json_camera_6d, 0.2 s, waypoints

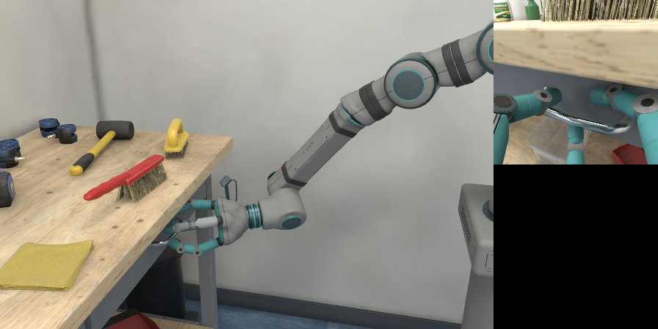R -176 156 1214, -98 16 -12, -9 18 98, 42, tips 0 -31 179, 27 16 179, -27 16 179. Camera 1394, -2 -93 -37
{"arm": {"position": [-0.176, 0.156, 1.214], "rotation": [-0.174, -0.971, 0.162, -0.094, 0.180, 0.979], "gripper": 0.042, "thumb": [0.000, -0.031, 0.179], "index": [0.027, 0.016, 0.179], "middle": [-0.027, 0.016, 0.179]}}

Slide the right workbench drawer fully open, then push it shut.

{"arm": {"position": [-0.168, 0.155, 1.215], "rotation": [-0.176, -0.971, 0.162, -0.094, 0.180, 0.979], "gripper": 0.063, "thumb": [0.000, -0.047, 0.179], "index": [0.041, 0.024, 0.179], "middle": [-0.041, 0.024, 0.179]}}
